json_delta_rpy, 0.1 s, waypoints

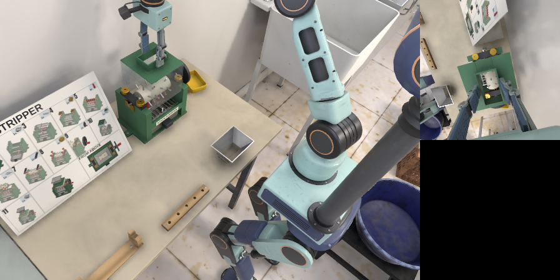R 597 110 1054, 0 0 -100, 100 0 0, 51. Base. Camera -7 683 1749, 31 -52 -80, -75 -64 13

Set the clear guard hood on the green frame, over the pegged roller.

{"arm": {"position": {"x": 0.3, "y": -0.3, "z": -24.7}, "rotation": {"roll": 0.0, "pitch": 0.0, "yaw": -0.2}, "grip": 0.30}, "base": {"forward": 0.0, "left": 0.3, "turn_left": 0.1}}
